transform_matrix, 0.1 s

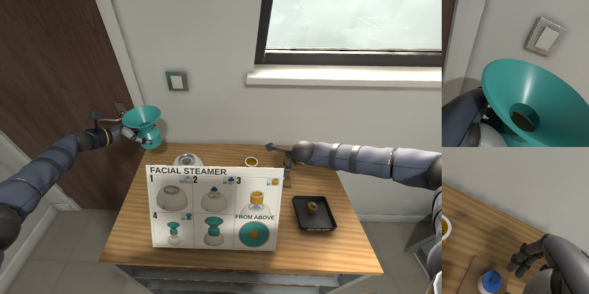R 576 -390 97, 0 1 -100, 85 -52 -1, 27, tips 15 26 124, 24 68 125, 7 68 125, -10 40 66, -22 39 60. L 734 128 237, -9 -87 -48, -99 10 0, 72, tips 15 -6 124, 21 -93 125, 4 -94 125, -13 -95 121, -28 -90 109. Base. Head -12 45. Camera 131 -17 729, 69 -15 -71, -21 -98 0
right matrix: 0.521 0.853 -0.004 0.576 0.853 -0.521 0.008 -0.390 0.005 -0.008 -1.000 0.097; gripper: 0.027; thumb: 0.015 0.026 0.124; index: 0.024 0.068 0.125; middle: 0.007 0.068 0.125; ring: -0.010 0.040 0.066; little: -0.022 0.039 0.060
left matrix: -0.050 -0.995 -0.088 0.734 -0.482 0.102 -0.870 0.128 0.875 -0.001 -0.484 0.237; gripper: 0.072; thumb: 0.015 -0.006 0.124; index: 0.021 -0.093 0.125; middle: 0.004 -0.094 0.125; ring: -0.013 -0.095 0.121; little: -0.028 -0.090 0.109
base: 0.000 0.000 0.000
head: -0.210 0.786

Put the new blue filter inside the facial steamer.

right matrix: 0.512 0.859 -0.001 0.583 0.859 -0.512 0.002 -0.385 0.001 -0.002 -1.000 0.097
left matrix: -0.051 -0.995 -0.089 0.733 -0.481 0.102 -0.871 0.128 0.875 -0.001 -0.484 0.237; gripper: 0.058; thumb: 0.017 -0.054 0.112; index: 0.021 -0.064 0.123; middle: 0.005 -0.078 0.123; ring: -0.012 -0.086 0.122
head: -0.209 0.783
